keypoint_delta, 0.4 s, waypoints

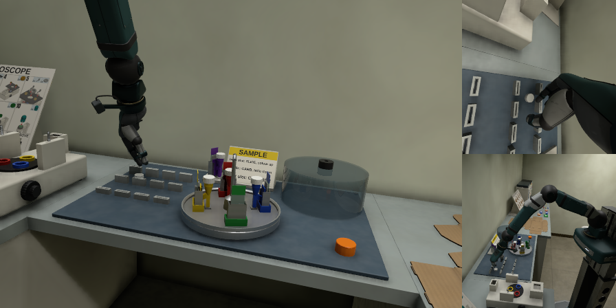R -211 250 809, 42 90 -12, -48 33 81, 19, tips 15 23 124, 16 70 125, 6 43 74. Base. Camera 313, 2 26 97, 100 -7 0

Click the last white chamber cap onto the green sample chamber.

R498514499498501502502499494t500500500i500500500m500500500 B500500500
